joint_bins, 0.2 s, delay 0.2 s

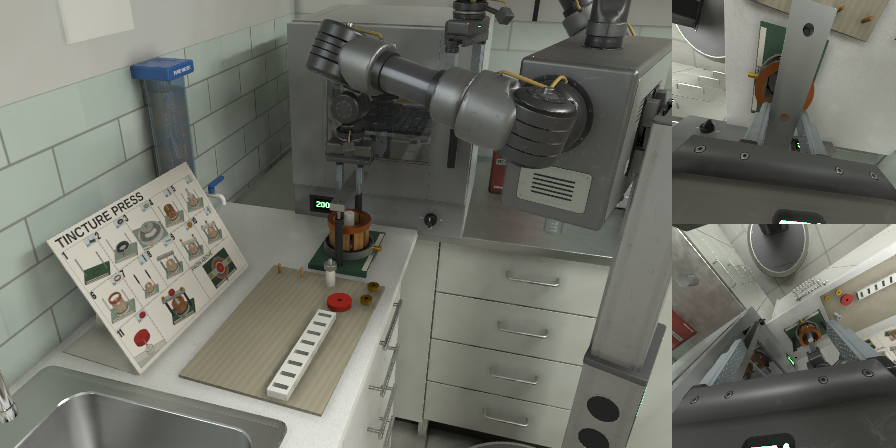R joints 141 7 -88 119 -67 47 -147, 317 -21 1386, 0 0 -100, 0 100 0, 110. L joints 103 3 -116 84 -66 15 100, 553 57 1097, 0 0 -100, 94 33 0, 36. Torso joints 908. Base. Camera -175 1094 1650, 53 -71 -46, -80 -60 0

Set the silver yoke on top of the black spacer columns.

128 128 128 128 128 128 128 255 127 128 127 127 129 127 128 60 128 128 128 128
